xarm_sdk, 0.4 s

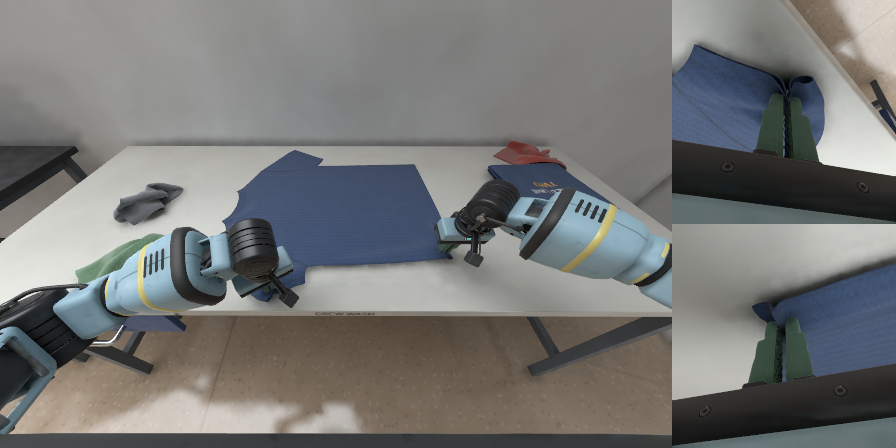R 578 -294 831, 26 1 -97, -1 100 0, 6. L 466 159 830, 22 14 -97, -55 84 0, 4. Base. Head 0 46. Camera 193 0 1317, 70 0 -72, 0 -100 0
right.set_servo_cartesian([578.5, -293.8, 830.7, 179.7, 15.2, -179.6])
right.set_gripper_position(43)
left.set_servo_cartesian([466.3, 159.4, 830.2, -179.8, 15.1, -146.9])
left.set_gripper_position(31)
base.move(0.0, 0.0, 0.0)
head.move(0.1, 45.7)

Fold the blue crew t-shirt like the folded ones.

right.set_servo_cartesian([576.3, -293.7, 842.2, 179.8, 15.1, -179.6])
right.set_gripper_position(55)
left.set_servo_cartesian([464.6, 160.0, 841.6, -180.0, 15.0, -146.9])
left.set_gripper_position(11)
base.move(-0.1, 0.1, 0.0)
head.move(0.1, 45.8)
